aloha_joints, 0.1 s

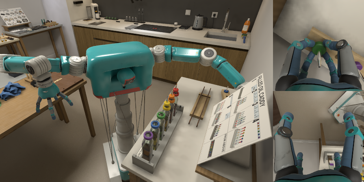R joints 76 100 -51 122 115 -99 -46, 331 -393 1140, 0 0 -100, 0 100 0, 126, tips 0 -73 123, 72 0 123, 0 72 123, -72 0 123. L joints 72 75 -101 53 -61 63 -154, 485 622 890, 4 -1 -100, -76 -65 -2, 29, tips 0 22 123, 20 0 123, 0 -20 123, -22 0 123. Torso joints 472. Base. Camera 1010 -206 1627, -78 25 -57, 32 95 -2
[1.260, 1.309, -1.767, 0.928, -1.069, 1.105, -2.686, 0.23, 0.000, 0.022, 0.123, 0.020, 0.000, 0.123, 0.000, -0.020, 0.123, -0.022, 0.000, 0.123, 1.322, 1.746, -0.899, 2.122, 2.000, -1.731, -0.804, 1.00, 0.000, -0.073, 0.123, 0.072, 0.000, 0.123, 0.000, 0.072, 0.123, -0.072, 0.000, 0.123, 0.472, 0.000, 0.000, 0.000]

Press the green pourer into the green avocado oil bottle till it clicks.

[1.343, 1.349, -1.824, 0.969, -1.055, 1.133, -2.676, 0.10, 0.000, 0.005, 0.115, -0.006, 0.000, 0.108, 0.000, 0.006, 0.109, 0.001, 0.000, 0.111, 1.325, 1.747, -0.902, 2.123, 2.001, -1.730, -0.805, 1.00, 0.000, -0.073, 0.123, 0.072, 0.000, 0.123, 0.000, 0.072, 0.123, -0.072, 0.000, 0.123, 0.472, 0.000, 0.000, 0.000]
